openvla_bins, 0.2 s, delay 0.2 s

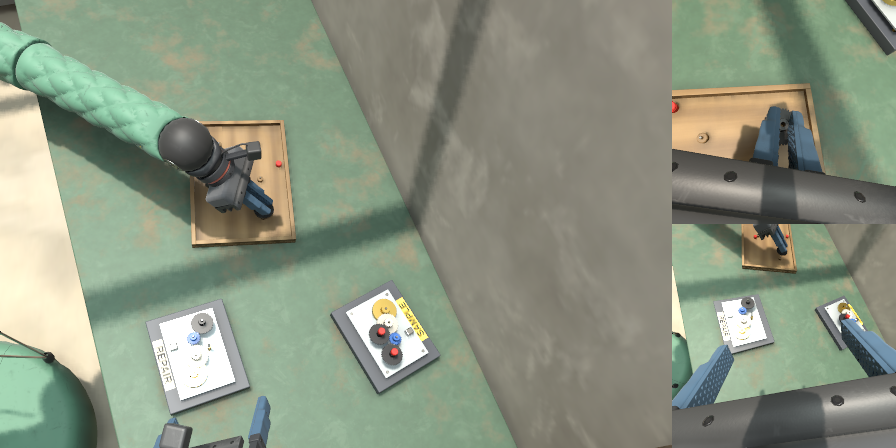R -147 242 780, 4 -36 93, 95 -27 -15, 110. L -137 -36 1201, 55 46 70, -17 88 -45, 10. Camera 1143, 15 -43 -89

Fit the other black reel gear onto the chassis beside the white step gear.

128 128 128 128 128 128 255 121 147 100 127 131 134 1
